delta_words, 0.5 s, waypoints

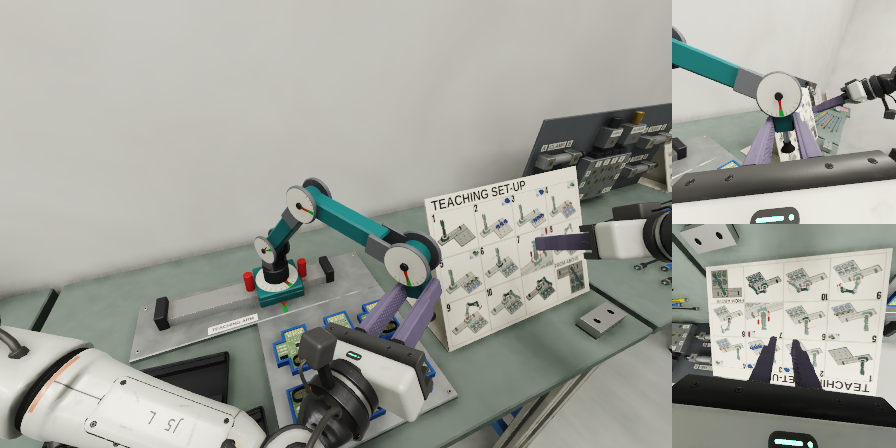R 389 315 414, -9 64 77, -99 0 -12, 26. L 119 303 292, 61 -2 79, 73 -38 -57, 32. Base. Head -15 34. Camera 522, 0 55 83, 100 0 0

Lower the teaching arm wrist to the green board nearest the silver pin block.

R right 1 L right 8 down 94 near 8 tipaway 9 cw 1 tipleft 13 close 32 B500500500
